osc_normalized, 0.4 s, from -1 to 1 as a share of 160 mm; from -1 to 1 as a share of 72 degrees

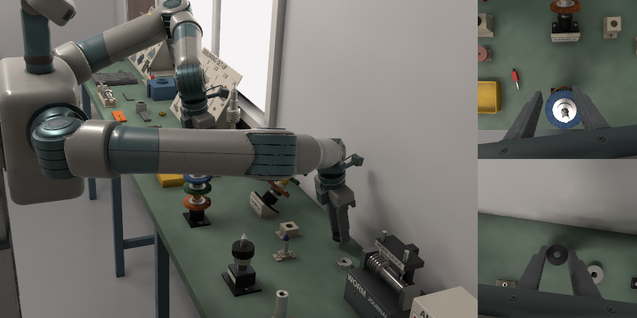R 769 -265 894, 26 0 -96, 0 -100 0, 39. L 476 -3 1022, 22 3 -98, 13 -99 0, 56. Base. Camera -14 -1385 1730, 35 83 -43, 93 -37 5

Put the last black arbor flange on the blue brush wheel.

[-0.355, 0.270, 0.371, -0.004, -0.002, -0.026, 0.55, 0.490, 0.291, -0.034, 0.026, -0.075, 0.199, 0.30, 0.000, 0.000, 0.000]
